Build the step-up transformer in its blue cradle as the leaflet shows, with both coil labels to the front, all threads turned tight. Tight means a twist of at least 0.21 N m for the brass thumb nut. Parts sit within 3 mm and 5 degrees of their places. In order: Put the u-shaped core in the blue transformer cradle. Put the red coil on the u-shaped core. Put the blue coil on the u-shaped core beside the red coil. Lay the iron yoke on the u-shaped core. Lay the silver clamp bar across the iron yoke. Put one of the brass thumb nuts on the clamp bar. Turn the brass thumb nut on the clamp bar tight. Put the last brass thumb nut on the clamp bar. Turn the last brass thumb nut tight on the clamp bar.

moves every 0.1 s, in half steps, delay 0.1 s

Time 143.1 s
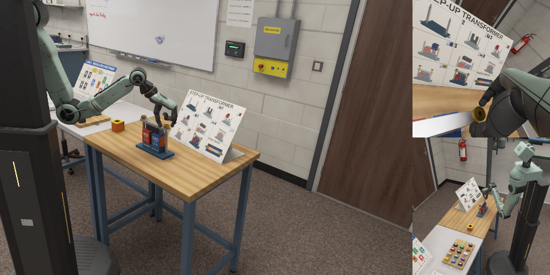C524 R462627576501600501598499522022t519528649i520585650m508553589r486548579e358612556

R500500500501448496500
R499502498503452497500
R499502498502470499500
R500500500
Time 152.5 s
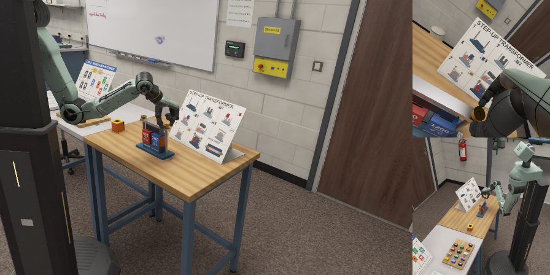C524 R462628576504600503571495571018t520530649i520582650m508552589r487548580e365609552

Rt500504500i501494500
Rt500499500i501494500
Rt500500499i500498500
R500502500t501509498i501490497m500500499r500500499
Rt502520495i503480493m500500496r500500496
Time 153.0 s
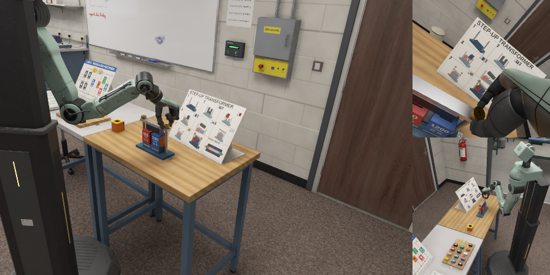C524 R462628576504600503571495571014t519531649i521577651m508552589r487548580e365609552

Rt502525493i504476491
Rt503526492i505475491m500500496r500500496
Rt504528491i505473489m500500496r500500497
Rm500500496r500500497
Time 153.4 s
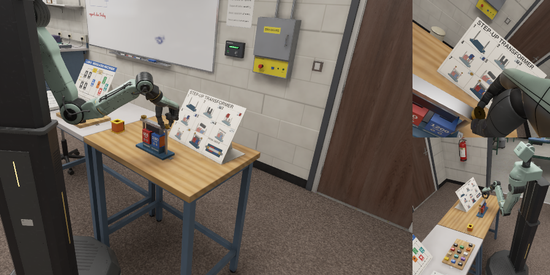C524 R462628576504600503571495571011t519534648i522575650m508552585r487548576e365609552

R498498501501512502500t503527491m500500496r500501497
R498498501501526502500m500500496r500501497
R498498501500534500500
R498498501500536500500t506527491m500500497r500501497
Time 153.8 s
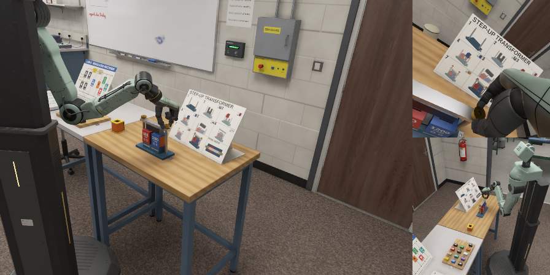C524 R462628576503600503577496563010t517534648i522575650m508553580r487549572e363610552

R500498500500536500500
R499498498499536498500t511527491m500501498r500501498
R499498498499536498500
R499498498498536501500t513528491i502474490m500501499r500502499
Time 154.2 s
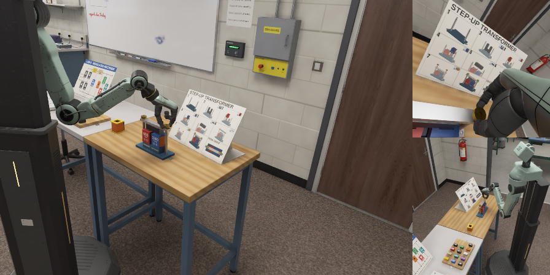C524 R462628576503600502591496540010t513534648i523575650m508553577r486550569e358612554

R499498498498538501500
R499498498500538500500t515528491
R497500503500536500500
R497500505498536501500
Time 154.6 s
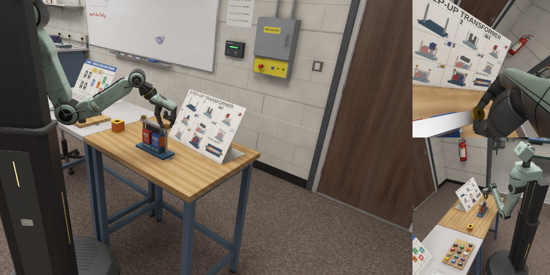C524 R462628575504600501599496513010t514534648i521574650m508554576r486552568e356612556

R497500505498536501500
R497500503500536500500
R497500503500536500500
R497500503498536501500
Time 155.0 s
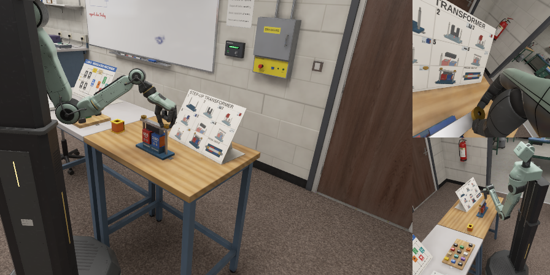C524 R462628576504600500599496486010t515534648i521575650m508554576r486552568e355612559

R496500501498526501500t516528491i504475491
hold
Rt519528491
hold
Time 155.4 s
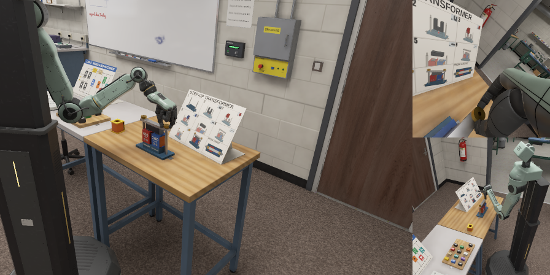C524 R462628575504600498595496469010t513535648i521575650m508554576r486552568e357612560

R501500502500500500500
hold
Rt512530490i505474490
hold
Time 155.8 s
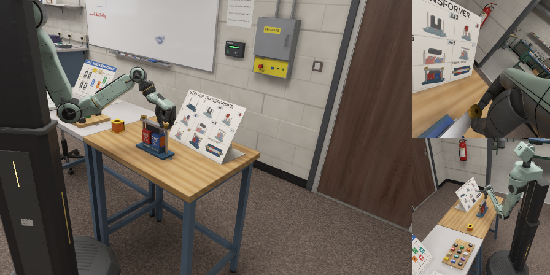C524 R462628574504600497595496468008t519536648i521573650m508554576r486552568e356612560

Rt511528491i504475491
Rt505513496i500487496
Rt499499500i499500500
hold
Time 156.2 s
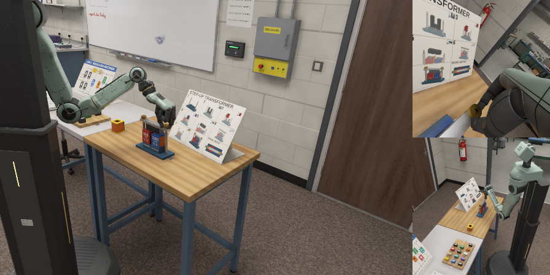C524 R461628573504600498595496468008t519537648i521574650m508554576r486552568e356612560

Rt501499500i500501500
hold
Rt502499499i500500499
Rt502496499i499505499m500500501r500499501
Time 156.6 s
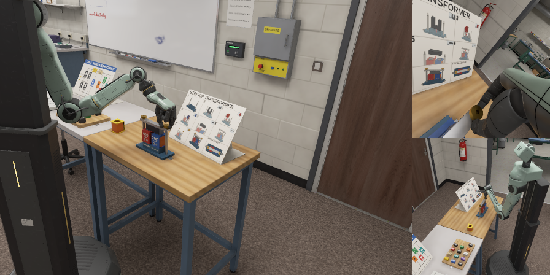C524 R462628574504600498595496468012t517533648i521576650m508554576r486552568e356612560

Rt503492500i498509499m500497504r500498505
Rt504492501i499509500m500499509r500497508
Rt504494501i499504501m500500507r500497508
R501500504502480501500m500500508r500499506
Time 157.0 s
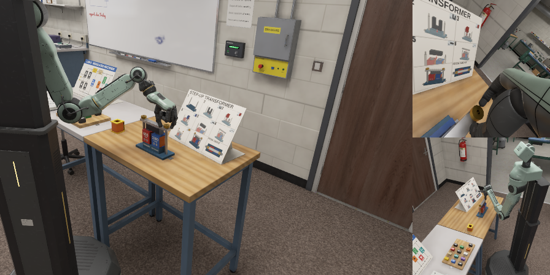C524 R462628575504600498595496468024t518525648i520585650m508552582r487549574e356612560

R500500506502450501500t503499500i500499500m500500503r500500504
R499500504502434499500t503500500m500500503
R501500502502430499500t500502500m500501502
R500500500500428500500t498503500r500500501
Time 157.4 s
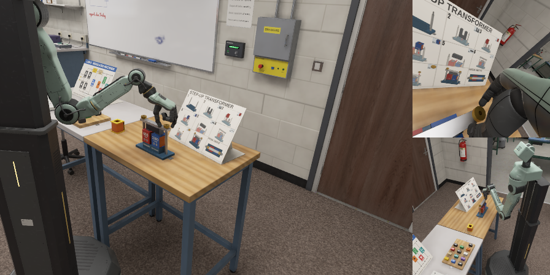C524 R462628576503600500600497507025t522524649i520585650m508552587r487549579e355612558

R499500498500428500500t498503500m500500502
R501500498502428499500
R501500498502440499500
R499500498502468501500
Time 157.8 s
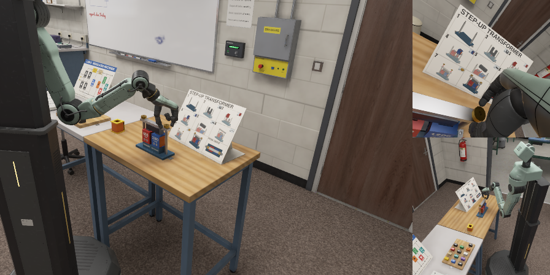C524 R462628576504600502582496557022t520527649i520585650m508552589r487549580e361611554

hold
hold
R500500500500500500500
R500500500
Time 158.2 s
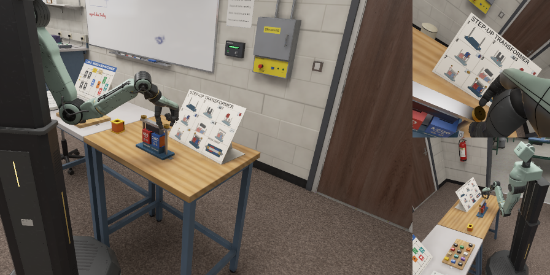C524 R462628576503600503577496564022t520527649i520585650m508552590r487549580e364610552

Rt500502500i500497500
Rt500504500i501495500
Rt500504500
Rt499504500i500495500
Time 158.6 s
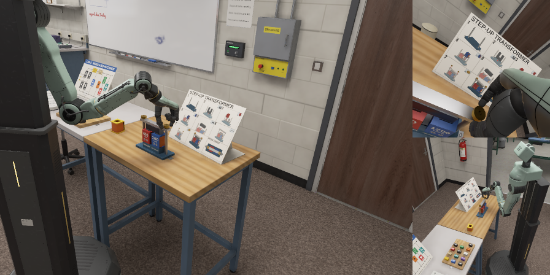C524 R462628576503600503577496564018t520530649i520582650m508552590r487549580e364610552

Rt500504500i500496500
Rt500504500i500495500
Rt500499500i500498500
Rt500508498i501492498m500500499r500500499
Rt502519495i503481494m500500496r500500496
Rt503529490i505472489
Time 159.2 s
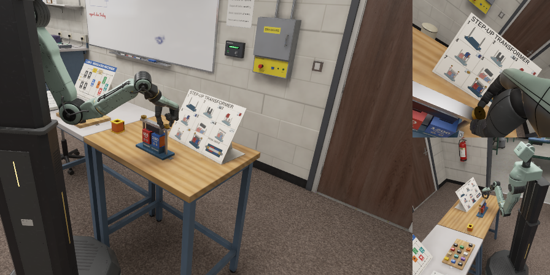C524 R462628576503600503577496564013t519533649i520577650m508552589r487549580e364610552

Rm500500496r500500496
Rt504528491i505473490m500500496r500500497
R500498500500506500500m500500496r500500497
R500498500500520500500m500500496r500501497
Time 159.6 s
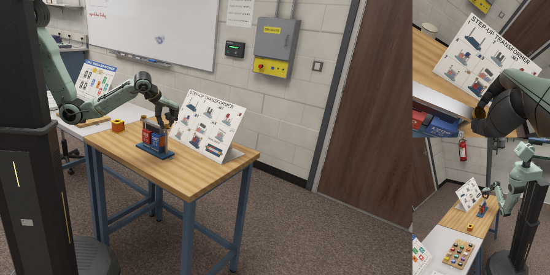C524 R462628576503600503576496564010t519535648i521576650m508552584r487549575e364610552

R501498502500532500500
R499498502499536498500t504528490m500500496r500501497
R501498502499536498500
R502500499500536500500t509528490m500501497r500501497
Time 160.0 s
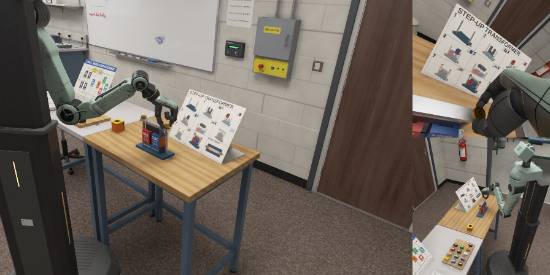C524 R462628576503600502588496547010t516535648i524575650m508552580r487550571e360611554

R502498499500538500500
R502498499499538498500t512529491m500501498r500501498
R501498498498536499500t514529490m500501499r500501499
R500498494498536501500
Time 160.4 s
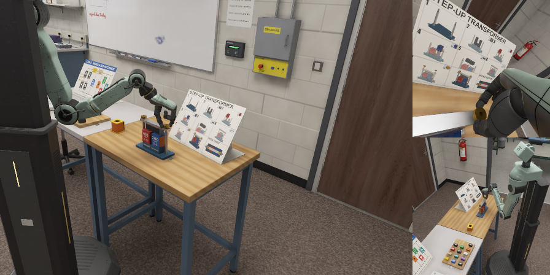C524 R462628577504600502598496521009t516535648i525574650m508553577r486551568e356612556

R501500491500538500500
R501498491500538500500
R501498491498534501500t514529490
R500498494500526500500
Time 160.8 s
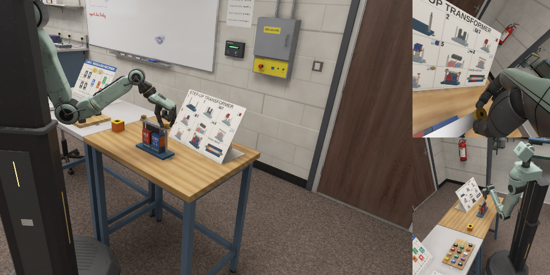C524 R462628576504600500600496494010t515535648i525574650m508554576r486552568e355612558

R498500501499518498500
R498500501499514498500
R500500500500514500500t516530490
R500500500500514500500
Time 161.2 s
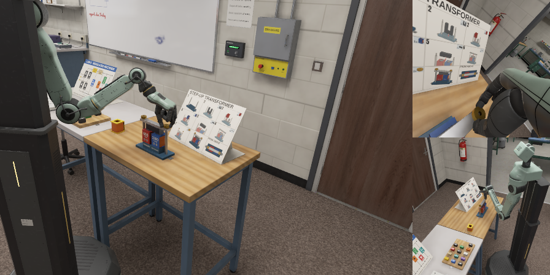C524 R462628576504600499598495480010t514534648i524574650m508554576r486552568e356612559

R500500500500518500500t519530489i501476490
R500500500502528499500
R498498501502530499500t521531489
R499498502500518500500
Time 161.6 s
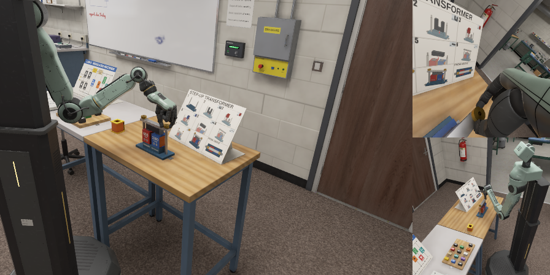C524 R462628576504600498594496467011t512534648i524574650m508554576r486552568e357612561

hold
hold
Rt513519495i500485495
Rt500503499i501497499
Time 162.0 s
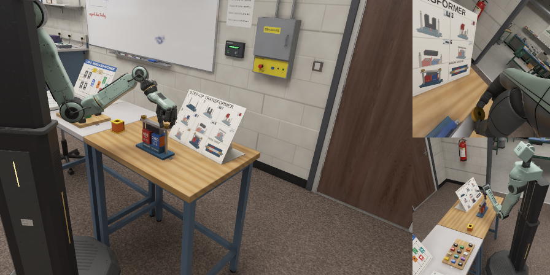C524 R462628575503600497592496461010t513535648i522574650m508554576r486552568e358611562

Rt495498500i501501500
R503498510501502498500
Rt499498500i501500500
Rt501498500i501500500
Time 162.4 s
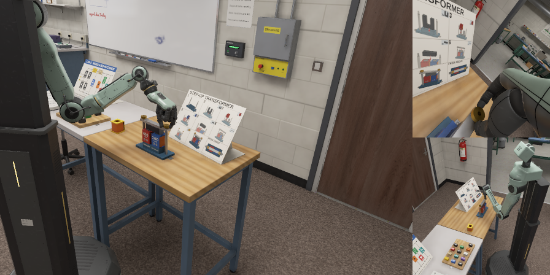C524 R462628576504600498591495459013t509533648i522577650m508554576r486552568e358611562

R498500501t502495500i501503500
Rt506491501i499508500m500499505r500498505
Rt508494501i498509500m500498509r500497507
Rt509498501i497505500m500498509r500497508
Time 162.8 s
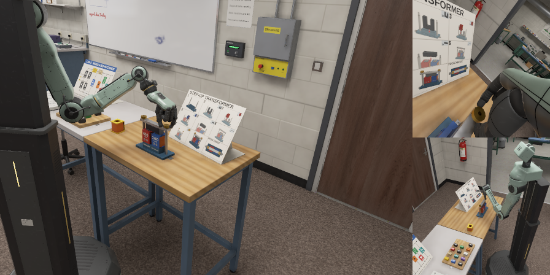C524 R462628576504600498591495459020t511528648i523580650m508554577r487551569e358611562

Rt510501501i498500500m499500507r500499507
Rt511502500m499501505
R501500504500490500500t511503500m500500503r500500503
R502500506501460502500t512503500m500500502
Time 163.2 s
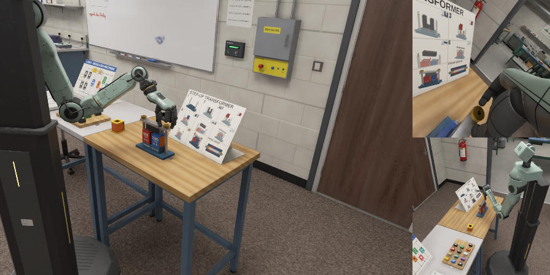C524 R462628575504600498591495459024t514525649i520585650m508552587r487548578e358612562

R503500503502436499500t512503500
R502500501502430499500t510503500
R500500500502432499500t507504500
R500500500502432499500
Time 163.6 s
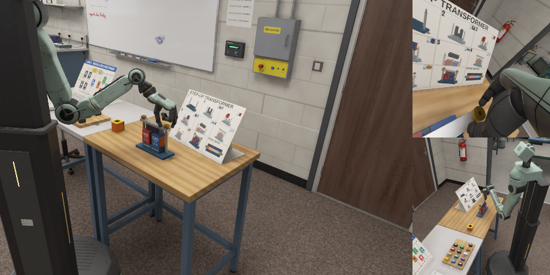C524 R462628576504600500600496500023t524526649i520585650m508552589r487548579e355612558

R499502498502430499500t496501500
R499500498502428499500t493499500
R501500498500426500500
R501500498501422502500
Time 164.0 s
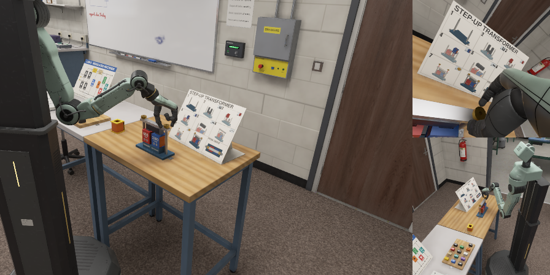C524 R462628576504600502585496552020t523529649i520585650m508552589r487548579e360611554

R499500498501418502500t498499500
R499500498502428501500
R500500500502460501500
R500498500
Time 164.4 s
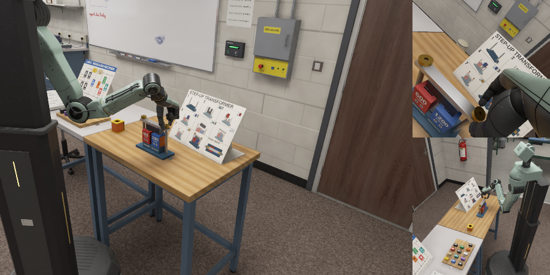C524 R462628576503600504541495591021t520528649i520585650m508552589r487548579e374606550

hold
hold
hold
Rt500501500
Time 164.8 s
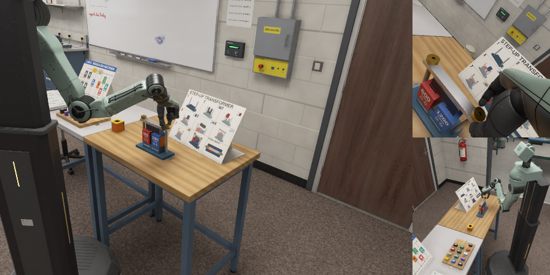C524 R462627576502600505537495593021t519528649i520585650m508552589r487548579e376605549

Rt500504500i500496500
Rt500505500i500495500
Ri500495500
Rt500504500i500495500
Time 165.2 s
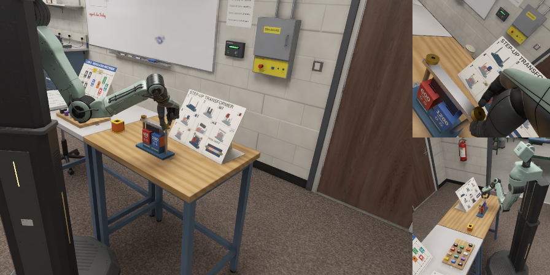C524 R462628576502600505537495593017t519531649i520582650m508552589r487548579e376605549

Rt500499500i500495500
Ri500494500
Rt500503499i500497499
Rt501515497i502487496m500500498r500501498
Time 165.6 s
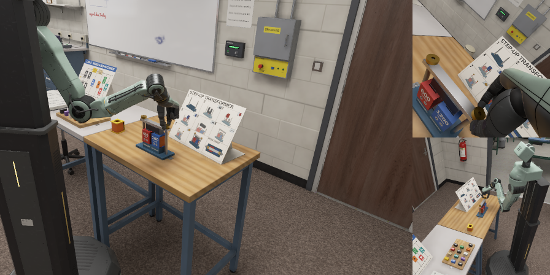C524 R462627576502600505537495593015t519531649i520578651m508552589r487548579e376605549

Rt502526493i504477492m500500496r500500496
Rt503530490i505473489
Ri505473489m500500496r500500497
Ri505472489m500500496r500500497
